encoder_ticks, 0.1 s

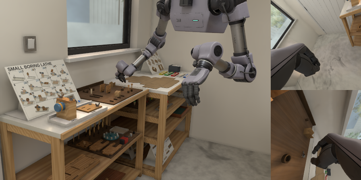R joints -36 41 83 -6 -85 86, 54 -668 73, -64 -17 -75, 14 -99 10, 3, tips 15 33 124, 22 60 126, 5 43 74, -11 40 66, -27 37 59. L joints -20 10 135 0 -80 0, 345 321 213, -3 16 -99, -100 5 4, 0, tips 14 -41 123, 21 -51 125, 5 -50 125, -11 -51 122, -29 -52 109. Torso joints 787. Base. Camera 1063 962 493, -55 -80 -25, -83 56 4
1639,2509,2996,1979,1075,3021,3,15,33,124,22,60,126,5,43,74,-11,40,66,-27,37,59,1821,2162,3586,2049,1135,2050,0,14,-41,123,21,-51,125,5,-50,125,-11,-51,122,-29,-52,109,787,0,0,2048

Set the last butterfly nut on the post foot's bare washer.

1668,2485,2956,1953,1095,3009,3,15,34,124,21,59,125,5,43,74,-12,40,66,-28,37,59,1821,2161,3586,2049,1135,2050,0,15,-43,123,21,-48,124,5,-49,125,-11,-51,122,-29,-52,109,787,0,0,2048
